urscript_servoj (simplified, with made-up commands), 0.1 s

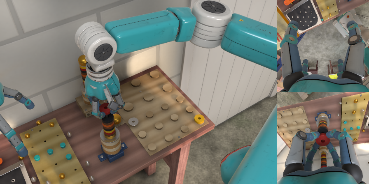R joints 94 19 -64 70 90 -99 55, 486 4 209, 0 0 -100, 97 25 0, 26, tips 0 -19 122, 19 0 122, 0 20 122, -20 0 122. L joints 119 58 -93 74 -60 99 -50, 508 249 374, 0 0 -100, 0 -100 0, 126, tips 0 73 123, 73 0 123, 0 -73 123, -73 0 123. Torso joints 431. Camera 109 336 819, 42 -52 -74, -79 -61 -2
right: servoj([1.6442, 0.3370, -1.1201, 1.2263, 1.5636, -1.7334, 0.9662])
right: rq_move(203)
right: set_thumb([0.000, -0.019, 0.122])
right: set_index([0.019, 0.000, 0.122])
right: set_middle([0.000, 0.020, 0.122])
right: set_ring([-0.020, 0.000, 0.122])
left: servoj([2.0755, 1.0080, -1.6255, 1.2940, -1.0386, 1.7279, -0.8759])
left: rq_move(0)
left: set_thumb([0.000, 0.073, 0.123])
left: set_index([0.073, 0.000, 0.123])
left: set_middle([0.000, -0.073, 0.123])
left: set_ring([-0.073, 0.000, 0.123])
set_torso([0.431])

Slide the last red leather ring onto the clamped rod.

right: servoj([1.6392, 0.3383, -1.1217, 1.2308, 1.5606, -1.7296, 0.9675])
right: rq_move(232)
right: set_thumb([0.000, -0.007, 0.116])
right: set_index([0.002, 0.000, 0.113])
right: set_middle([0.000, 0.003, 0.113])
right: set_ring([-0.004, 0.000, 0.114])
